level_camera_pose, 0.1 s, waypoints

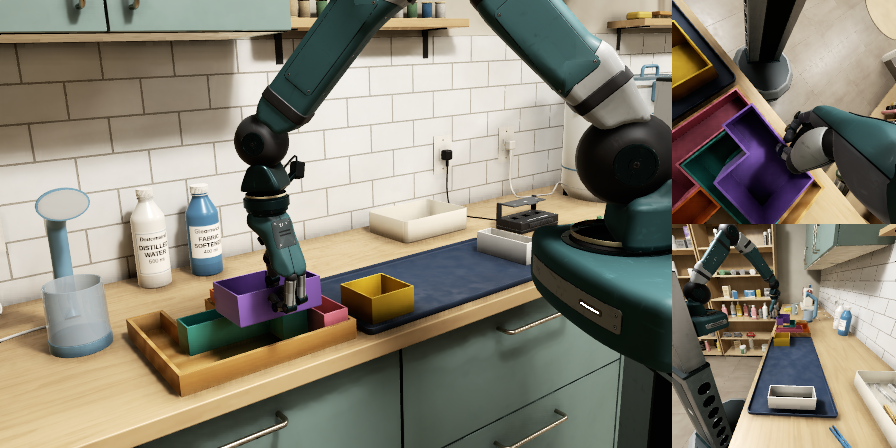R -118 330 891, -40 80 45, 54 60 -59, 0, tips 19 56 116, 23 66 101, 5 68 108. Base. Camera 441, -1 25 97, 100 4 0
R471583473460580545554560441000t500500500i500500500m500500500 B500500500

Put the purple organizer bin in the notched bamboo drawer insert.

R471584471458579545553562442000t503515489i500498501m500498500
